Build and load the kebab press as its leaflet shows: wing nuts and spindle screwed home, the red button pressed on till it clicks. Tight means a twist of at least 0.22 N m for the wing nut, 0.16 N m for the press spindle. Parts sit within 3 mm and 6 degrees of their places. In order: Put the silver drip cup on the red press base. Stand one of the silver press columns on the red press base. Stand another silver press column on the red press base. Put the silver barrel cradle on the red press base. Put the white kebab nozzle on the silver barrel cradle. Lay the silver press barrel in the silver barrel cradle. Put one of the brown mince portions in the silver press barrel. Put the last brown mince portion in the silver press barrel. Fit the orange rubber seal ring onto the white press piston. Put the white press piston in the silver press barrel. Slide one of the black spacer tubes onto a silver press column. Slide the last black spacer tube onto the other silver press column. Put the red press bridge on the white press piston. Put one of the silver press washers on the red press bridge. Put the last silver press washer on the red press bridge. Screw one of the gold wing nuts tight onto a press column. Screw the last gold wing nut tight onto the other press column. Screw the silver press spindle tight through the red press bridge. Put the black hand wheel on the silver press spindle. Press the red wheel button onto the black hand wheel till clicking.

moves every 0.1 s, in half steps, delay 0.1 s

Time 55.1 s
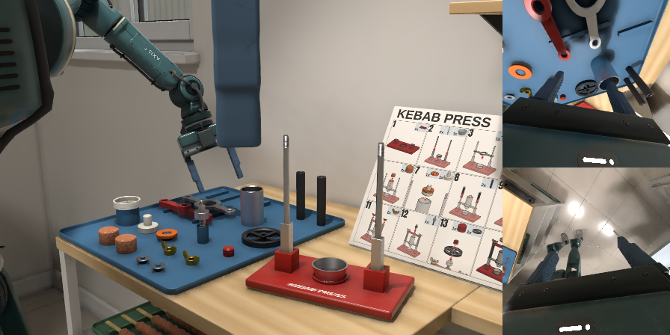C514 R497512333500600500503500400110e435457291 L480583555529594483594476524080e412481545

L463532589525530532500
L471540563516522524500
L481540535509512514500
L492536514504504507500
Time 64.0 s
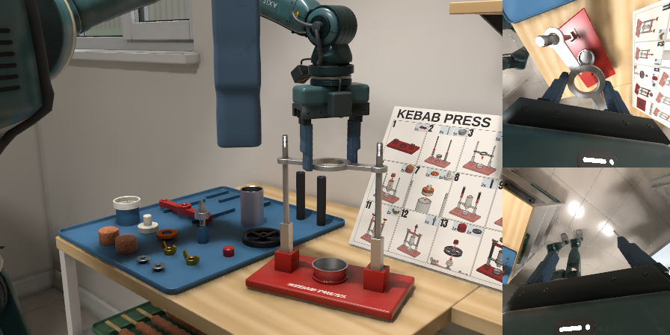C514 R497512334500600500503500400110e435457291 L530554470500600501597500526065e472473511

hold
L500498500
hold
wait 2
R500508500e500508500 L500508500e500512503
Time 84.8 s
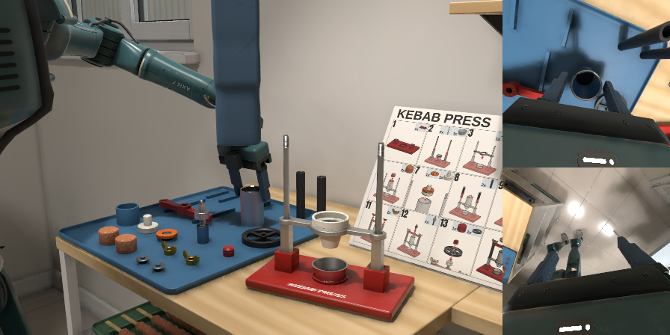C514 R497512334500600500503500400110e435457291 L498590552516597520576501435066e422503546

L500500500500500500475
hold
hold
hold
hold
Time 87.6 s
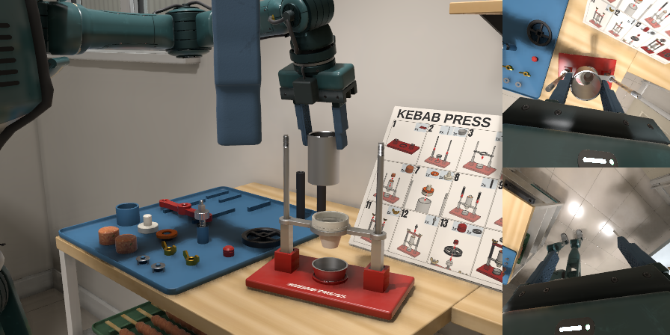C514 R497512333500600500503500400110e435456291 L529547475515597521581500441051e470500520

L507538484
L501528493
L499520499
L500512500
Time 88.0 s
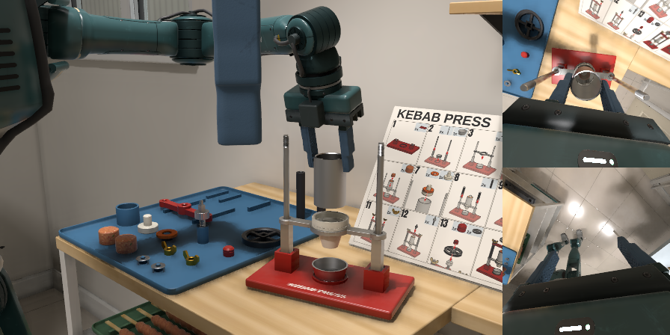C514 R497512334500600500503500400110e435457291 L530555472515597521581500441051e473503516

L500506500
L500504500
hold
hold
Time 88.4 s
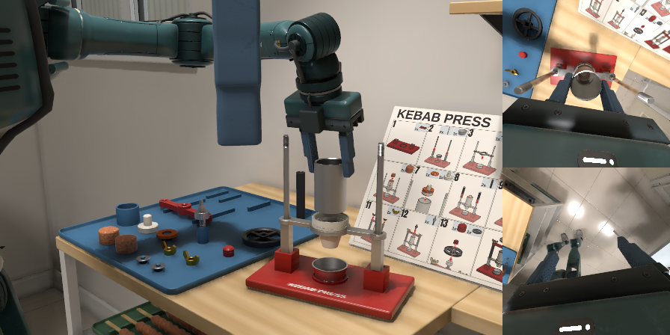C514 R497512334500600500503500400110e435457291 L530557472515597521581500441051e473504516

hold
L499502499501500501500
L499506499
L501508499
L503508500
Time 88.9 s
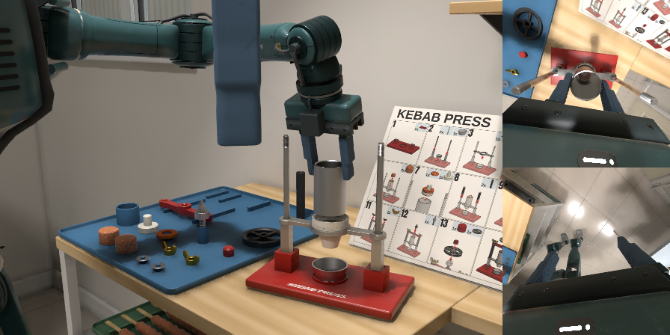C514 R497512334500600500503500400110e435457291 L530558471514597521581501441051e473505516

L500510500
L500510500
L500510500
L500510500
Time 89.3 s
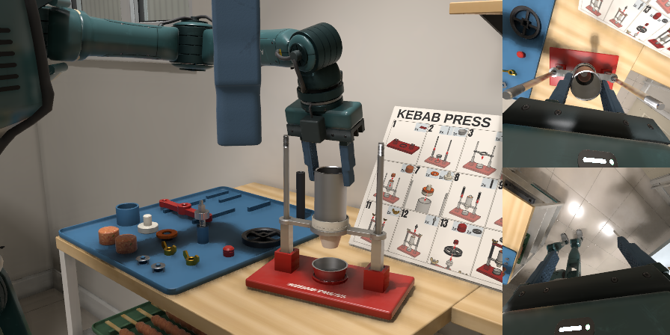C514 R497512334500600500503500400110e435457291 L531560472514597521581501441051e473505516

L499510499
L499508499
L500504500
hold
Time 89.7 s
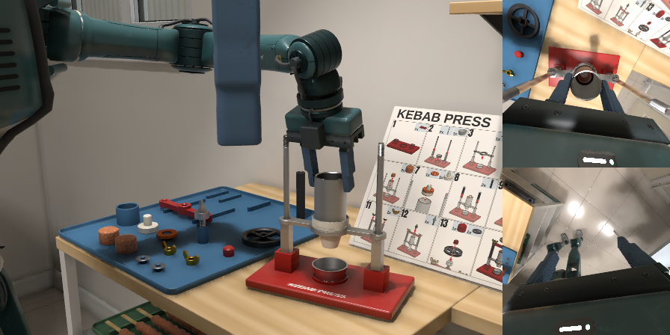C514 R497512333500600500503500400110e435457291 L531562471514597521581501441051e473507515

hold
L500502500501500501514
L500502500501500501511
hold
hold
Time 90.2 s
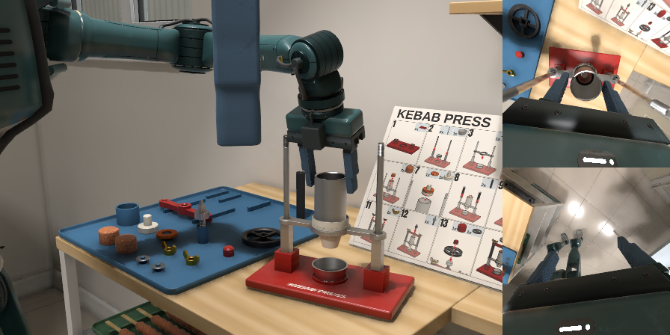C514 R497512334500600500503500400110e435457291 L531563472514597522581502441062e473507515

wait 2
L500486500
L500466500
L497440503
L495422509499500501500
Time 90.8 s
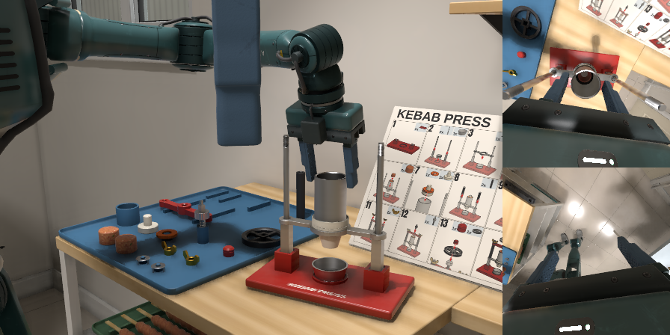C514 R497512334500600500503500400110e435457291 L531559471514597522581502441062e473505515

L489428520
L481448535497500503500
L470480555494500503500
L461510573494502503494
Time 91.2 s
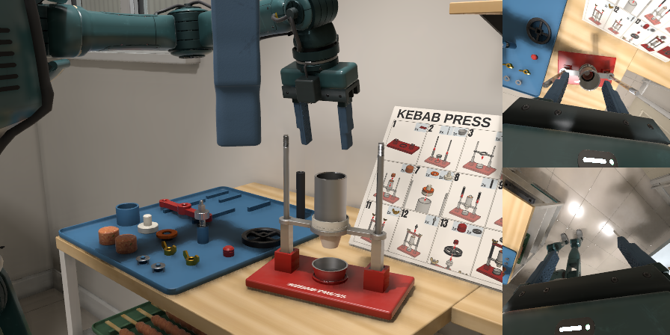C514 R497512333500600500503500400110e435457291 L527544477513597520581502441062e468499522

L452538586493502504500
L448552593493502507500
L445558596493502507500e411508559
L443558592492502506500
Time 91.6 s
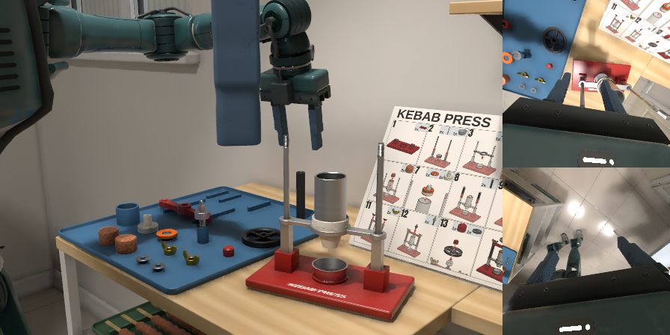C514 R497512334500600500503500400110e435457291 L518551494510598515580501440056e456502533

L436558588492502506500
L426558581495504506500
L414556570493504504500
L404554558493502504500
